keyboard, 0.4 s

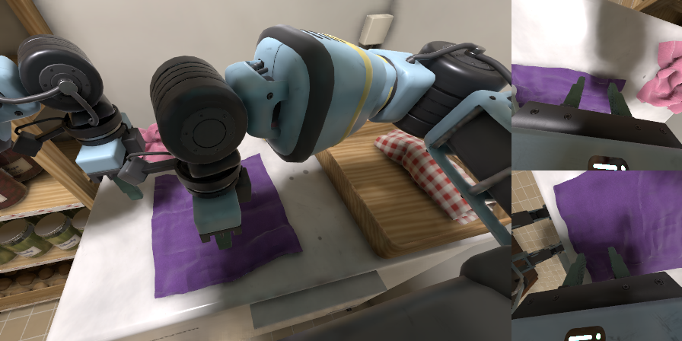R -54 306 155, -2 100 -2, -25 1 97, 42. L -230 314 251, 0 100 0, -25 0 97, 43. Base. Camera 390, 0 74 67, 100 0 0

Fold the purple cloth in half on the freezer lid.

R> d44 r9 w40 z4 L> a4 r11 s24 z3
